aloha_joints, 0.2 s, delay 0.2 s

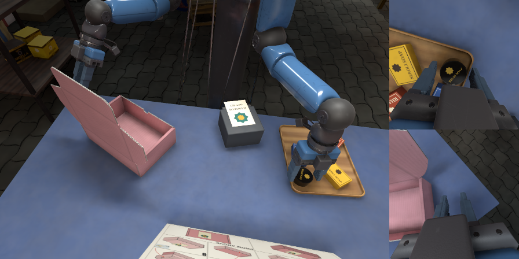R joints 0 -11 116 0 -67 0, 502 -217 135, 62 0 -79, 0 -100 0, 26. L joints 54 -3 98 3 -86 -15, 309 511 32, 13 11 -99, 63 -78 0, 69. Torso joints 741. Base. Camera 770 442 638, -52 -37 -77, -60 80 2
[0.937, -0.056, 1.715, 0.044, -1.495, -0.253, 0.74, 0.006, -0.189, 2.030, 0.003, -1.177, -0.004, 0.28, 0.741, 0.000, 0.000, 0.000]

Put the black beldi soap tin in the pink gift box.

[0.938, -0.056, 1.705, 0.044, -1.487, -0.254, 0.70, 0.005, -0.188, 2.029, 0.001, -1.177, -0.003, 0.28, 0.741, 0.000, 0.000, 0.000]
